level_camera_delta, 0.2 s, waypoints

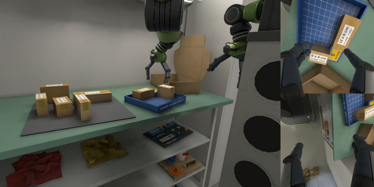R 363 98 682, -18 94 29, -49 -34 80, 126, tips 0 -75 146, 12 74 147, -12 74 147. L 96 150 860, 0 100 0, -85 0 52, 88, tips 0 53 145, 12 -52 147, -12 -52 147. Base. Camera 277, 1 27 96, 100 -4 0

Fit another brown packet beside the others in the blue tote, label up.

R500500500500500500500i500500500m500500500 L432497450500473501501t500500500i500500500m500500500 B500500500
